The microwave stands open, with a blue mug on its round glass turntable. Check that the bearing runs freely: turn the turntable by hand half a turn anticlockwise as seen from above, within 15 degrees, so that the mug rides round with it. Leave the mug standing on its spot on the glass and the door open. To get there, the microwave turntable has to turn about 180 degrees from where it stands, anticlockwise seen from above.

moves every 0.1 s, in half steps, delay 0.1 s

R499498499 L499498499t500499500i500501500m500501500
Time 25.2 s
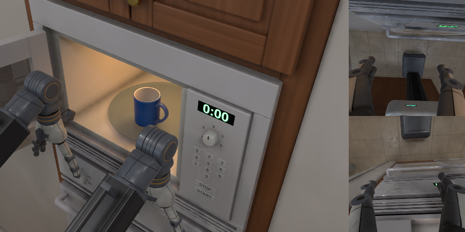C537 R493690395500600501418499558126t500425646i512574647m488574647e480640376 L424691444499600500582500443126t500575645i512426647m488426647e411640425

L500496497503500497500t500491500i500509500m500509500
L503494497507500496500t500488500i500512500m500512500
L506488495513500491500t500489500i500511500m500511500
L512484495521500484500t500492500i500511500m500511500
L511480498528500480500t500494500i500511500m500511500
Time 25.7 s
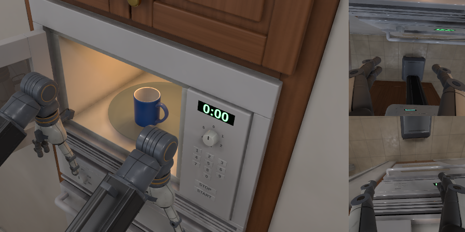C537 R493690395500600501418499558126t500425646i512574647m488574647e481640376 L426690444506599509582500443104t500561646i512440647m488440647e409639420

L511478501532500479500t500494500i500511500m500511500
L512478508532498479500t500494500i500511500m500511500
L513478515531498478500t500493500i500511500m500511500
L516476523531498478500t500492500i500511500m500511500
L518472532531500478500t500492500i500511500m500511500
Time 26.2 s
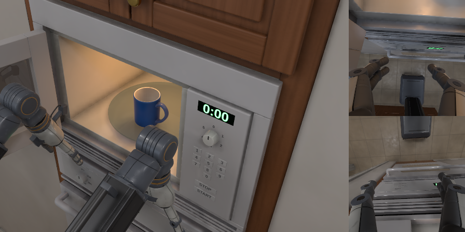C537 R493690395500600501418499558126t500425646i512574647m488574647e481640376 L430684448524590537583500444077t500551646i512457647m488457647e402641408

L526466544531500480500t500491500i500512500m500512500
L537460559531498480500t500491500i500510500m500510500
L546458569528498483500t500491500i500505500m500505500
L548458578522498486500t500489500i500504500m500504500
L547462576518498490500t500496500i500502500m500502500
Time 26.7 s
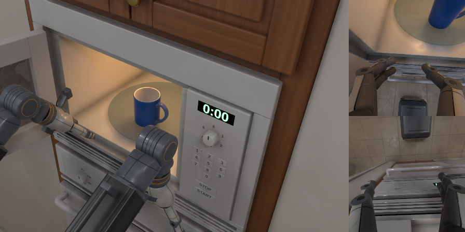C537 R493690395500600501418499558126t500425646i512574647m488574647e480640376 L440675463536575556583501445053t500539646i512469647m488469647e403641409

L542468570515500492500t500491498i500509498m500509498
L531476553510500493500t500495500i500501500m500501500
L519486534t500490498i500506499m500506499
L509492516504500499500t500499500i500497500m500497500
Li500497500m500497500
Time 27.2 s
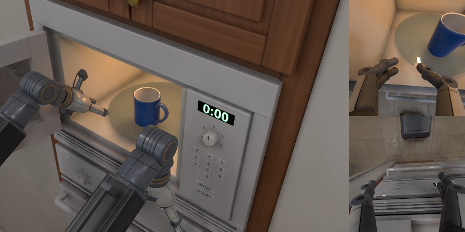C537 R493690395500600501418499557126t500425646i512574647m488574647e480640376 L449669478540567563584502445035t500527645i512475646m488475646e411638421

L499496499
hold
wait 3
L499494496
hold
L497496497
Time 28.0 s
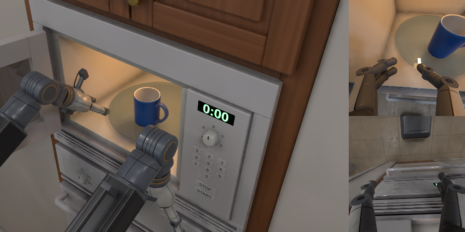C537 R493690395500600501418499558126t500425646i512574647m488574647e481640376 L449669478540567563584502445041t500530645i512471646m488471646e411638421

hold
hold
L507496510t500496500i500504500m500504500
L518492526501500499500t500489500i500511500m500511500
L534490553504498496500t500489500i500511500m500511500
L544492576506498495500t500489500i500511500m500511500
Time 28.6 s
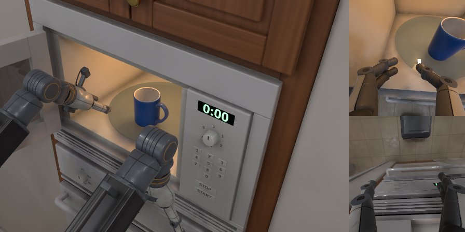C537 R493690395500600501418499558126t500425646i512574647m488574647e480640376 L451668482540566563584502445028t500523645i512478646m488478646e414638426

L548496592t500498500i500502500m500502500
L547504597504500496500t500488496i500509497m500509497
L546512590504500496500t500496500i500505500m500505500
L544520576504500496500i500503501m500503501
L540524556502500496500i500499501m500499501
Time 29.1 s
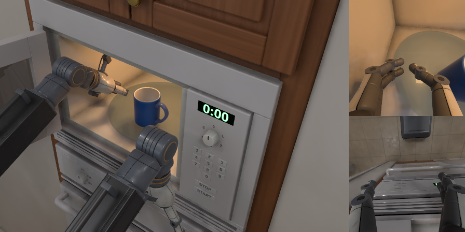C537 R493690395500600501418499558126t500425646i512574647m488574647e480640376 L463669504542563566584501446007t500512643i512488645m488488645e424639444

L533524537502500496500t500489496i500508497m500508497
L523518522t500499500i500502500m500502500
L514508512t500493497i500506498m500506498
L506502503t500505503i500497502m500497502
Lt500504502
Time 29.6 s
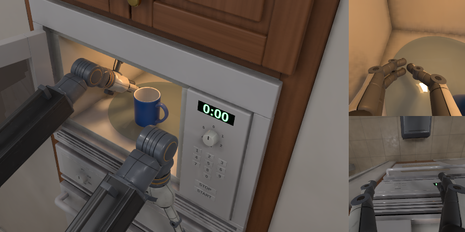C537 R493690395500600501418499558126t500425646i512574647m488574647e480640376 L472675515543561566584500446000t500507643i512492645m488492645e431644454

hold
hold
L500500497
L502510496
L502514496
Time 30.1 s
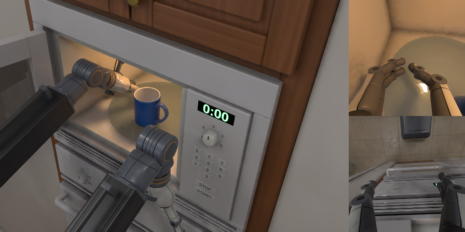C537 R493690395500600501418499558126t500425646i512574647m488574647e481640376 L472676515543561567584500446005t500512645i512489647m488489647e432645454

L499510496
L499504496
L500506497
L499506496
L495506491499502501500
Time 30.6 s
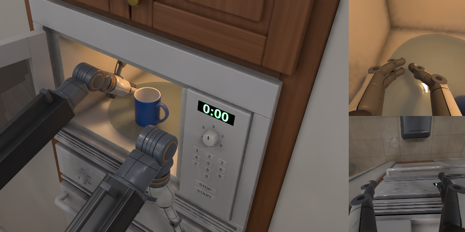C537 R493690395500600501418499557126t500425646i512574647m488574647e481640376 L472678514543561567584500446006t500512645i512489647m488489647e431647453

L490506482
L482506471497504500500m500501500
L477506456499506499500
L476506441499506499500
L481506431499508501500
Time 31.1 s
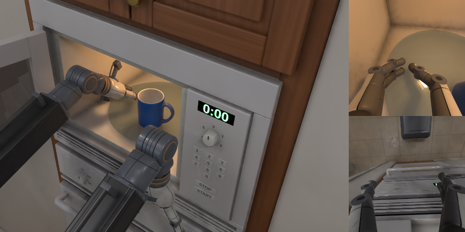C537 R493690395500600501418499558126t500425646i512574647m488574647e481640376 L468678508545561566583500443006t500512645i512489647m488489646e427647448

L487506426499508501500
L497506425499510499500
L505506422499510499500
L515506424500510500500
L524506428500510500500
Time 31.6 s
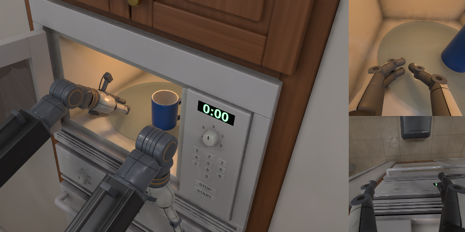C537 R493690395500600501418499558126t500425646i512574647m488574647e481640376 L466678488550560562578500437005t500512645i512489647m488490646e421648429

L530506432499512499500
L539506435499512499500m500499502
L547506442500512500500m500497502
L554506446500512500500
L558506453499514499500m500496502
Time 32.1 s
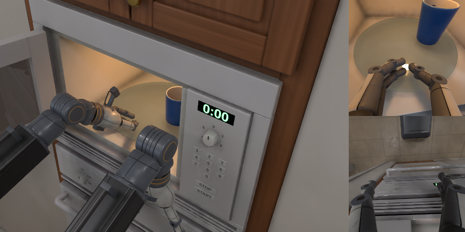C537 R493690395500600501418499558126t500425646i512574647m488574647e481640376 L476678471557559558571501429004t500512645i512489647m488492646e426649418

L564506461499514499500m500496502
L568506471500514497500
L572506478501514499500m500497501
L573504488501514499500
L575504497500514497500
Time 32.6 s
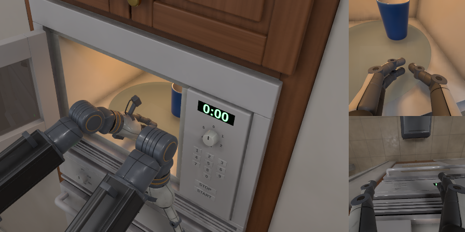C537 R493690395500600501418499557126t500425646i512574647m488574647e480640376 L492678464563557552563501422006t500512645i512489647m488489647e435650416

L575502508500516497500
L571502516500516497500
L568500525500516497500m500501500
L559500530500514497500
L548500532502512496500m500503500
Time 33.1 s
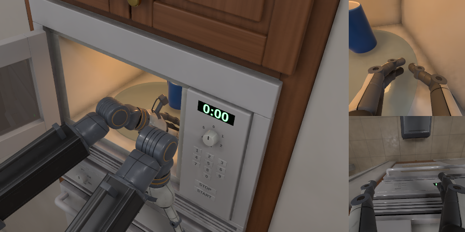C537 R493690395500600501418499558126t500425646i512574647m488574647e480640376 L512678467572555543551501414007t500512645i512489647m488486648e451650426

L537500529502510496500m500503499
L524500521500508497500
L513500515499506499500m500502499
L505500509500504500500
hold
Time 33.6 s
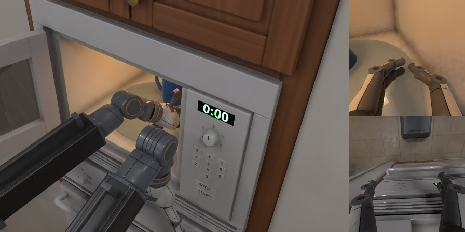C537 R493690395500600501418499558126t500425646i512574647m488574647e481640376 L520678473576553538545500411006t500512645i512489647m488489647e455650434

Lm500501500
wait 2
L492484494
L484470488
L467456481501498499500m500499500
R497496497 L452454473501496499500t500504500i500496500m500495500
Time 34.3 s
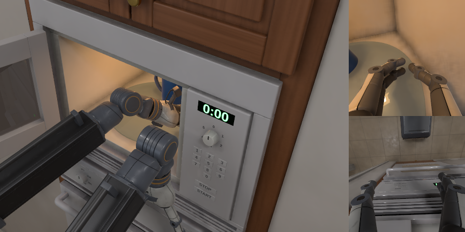C537 R493690395499600501418499557126t500425646i512574647m488574647e481640376 L519676473576554537544500410005t500512645i512489647m488490646e454648433

L435452461501496499500t500513500i500488500m500487500
L424452455501496501500t500504500i500497500m500496500
L417458453501496501500t500508500i500491500m500491500
L416466452501494501500t500503500i500496500m500496500
L415474450501494501500t500512500i500488500m500488500
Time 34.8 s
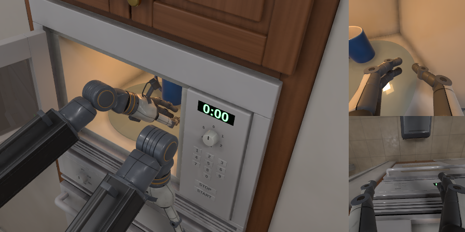C537 R493690395499600501418499558126t500425646i512574647m488574647e481640376 L502664464574553541547502412021t500520645i512482647m488482646e439640422

L413478449501494501500t500503500i500497500m500497500
L411484449501494501500t500509500i500491500m500491500
L412490447500494503500t500503500i500496500m500496500
L413492449500494503500t500511500i500489500m500489500
L413492449501496501500t500517500i500483500m500483500
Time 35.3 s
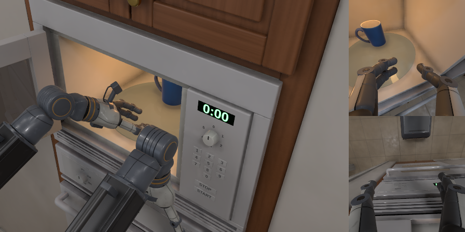C537 R493690395499600501418499557126t500425646i512574647m488574647e481640376 L479659450571553546552503415043t500531646i512471647m488471647e419637406

L420496453501496501500t500523500i500476500m500476500
L431498460501496501500t500523500i500473500m500473500
L452498471501496501500t500528499i500475499m500473499
L471500480t500520500i500481499m500481500
L486500491t500511500i500488499m500488499
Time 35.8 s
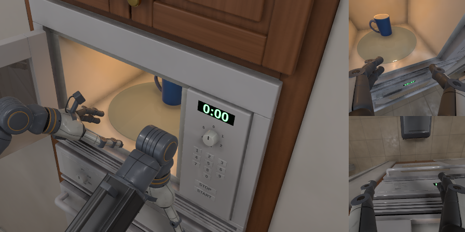C537 R493690395499600501418499558126t500425646i512574647m488574647e481640376 L459659439569553549556505417115t500567646i512435647m488434647e402639393

Lt500506499
Lt500503500
Li500499500
hold
Lt500499500
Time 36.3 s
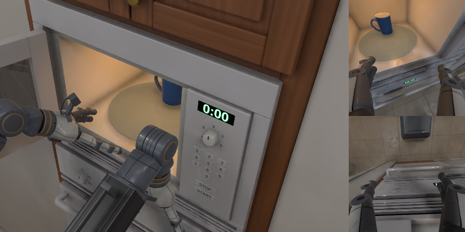C537 R493690395500600501418499557126t500425646i512574647m488574647e480640376 L458659439568554549556505417126t500576646i512426647m488426646e402639393

hold
hold
hold
hold
hold
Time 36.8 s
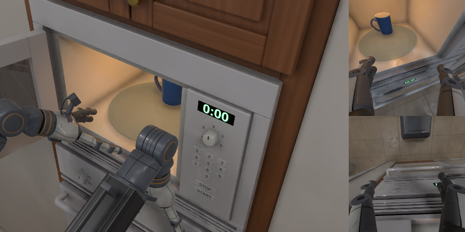C537 R493690395500600501418499557126t500425646i512574647m488574647e480640376 L459659439568554549556505417126t500575646i512426646m488426646e402639393

hold
hold
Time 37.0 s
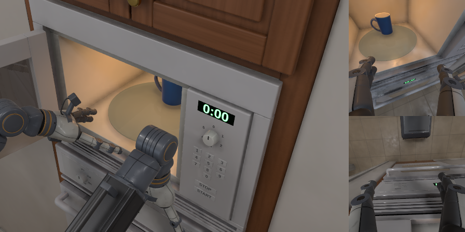C537 R493690395500600501418499557126t500425646i512574647m488574647e480640376 L459659439568554549556505417126t500575646i512426646m488426646e402639393

hold
hold
hold
hold
hold
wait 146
done
